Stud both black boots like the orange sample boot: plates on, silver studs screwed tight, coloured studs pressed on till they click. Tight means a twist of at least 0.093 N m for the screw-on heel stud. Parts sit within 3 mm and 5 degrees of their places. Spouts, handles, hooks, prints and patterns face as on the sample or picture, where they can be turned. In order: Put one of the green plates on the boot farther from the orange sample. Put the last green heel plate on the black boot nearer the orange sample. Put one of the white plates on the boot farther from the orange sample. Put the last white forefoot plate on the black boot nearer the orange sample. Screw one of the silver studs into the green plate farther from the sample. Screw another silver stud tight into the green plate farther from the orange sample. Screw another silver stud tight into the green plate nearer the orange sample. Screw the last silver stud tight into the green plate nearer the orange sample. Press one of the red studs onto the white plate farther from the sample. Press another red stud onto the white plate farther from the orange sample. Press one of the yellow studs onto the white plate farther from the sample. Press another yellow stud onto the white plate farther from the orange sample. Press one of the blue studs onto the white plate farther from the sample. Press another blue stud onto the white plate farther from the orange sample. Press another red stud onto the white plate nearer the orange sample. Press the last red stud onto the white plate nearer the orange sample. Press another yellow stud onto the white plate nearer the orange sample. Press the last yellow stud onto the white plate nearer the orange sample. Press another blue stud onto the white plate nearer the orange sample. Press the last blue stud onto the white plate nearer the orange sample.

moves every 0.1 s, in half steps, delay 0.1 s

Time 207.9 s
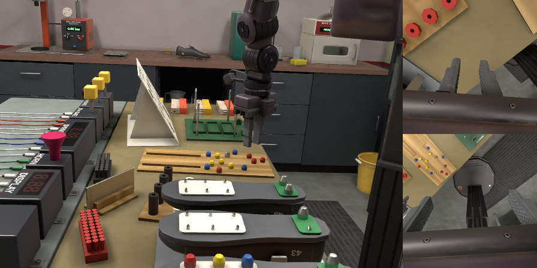C519 R556478591500600500559500581110e628412628 L535586488500600500571500570027e541449453

L492534595500478500500
L491534591499478502500
L493534591499478502500e521682516
L495538596500478500500
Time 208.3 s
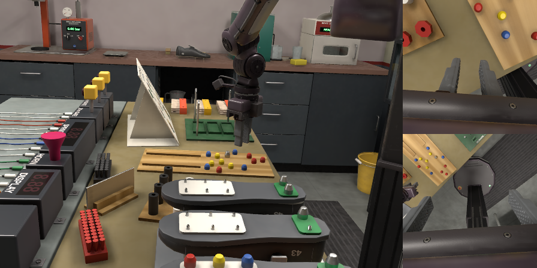C519 R556478591500600500559500581110e628412628 L532593509499600500557500582027e543484446

L494540602500478500500
L496540602501478498500e487608590
L495540598500478500500e470568591
L492538585499478502500e474548584
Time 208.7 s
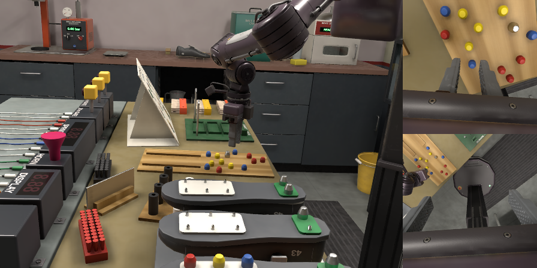C519 R557478591500600500559500581110e628412628 L529602531500600500542500591027e544515460

L494534569500478500500e489540572
L498528553500476500500
L501522537500480500500
L503516521502486501500
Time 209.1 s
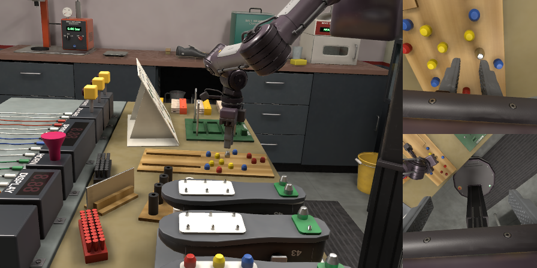C519 R556478591500600500559500581110e628412628 L527610547500600499525501597027e541525476

L503512511501490502500
hold
L502502501500500500500
L502500499
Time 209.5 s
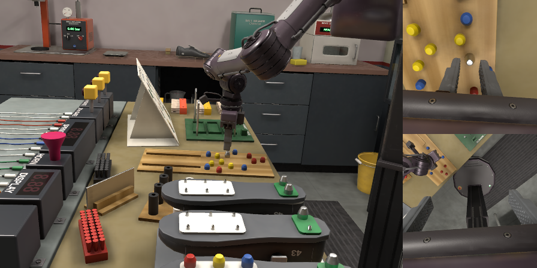C519 R557477591500600500559500581110e628412628 L527612550499600500517500598027e542527479

hold
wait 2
L504498501
hold
hold
